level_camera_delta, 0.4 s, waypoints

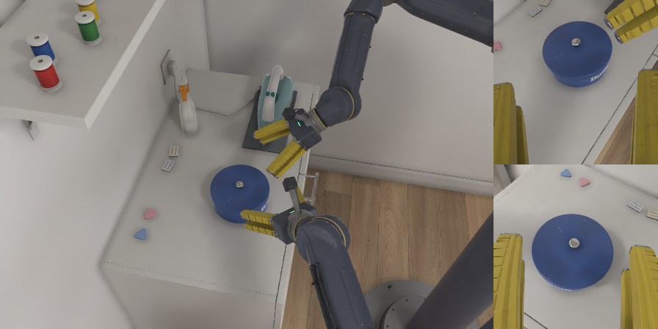R 37 923 770, -79 57 -22, -26 0 96, 99. L 47 915 604, -39 58 72, 88 0 48, 110. Camera 1105, -1 78 63, 100 1 0

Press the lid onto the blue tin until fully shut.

R502497501500500500511 L500500500
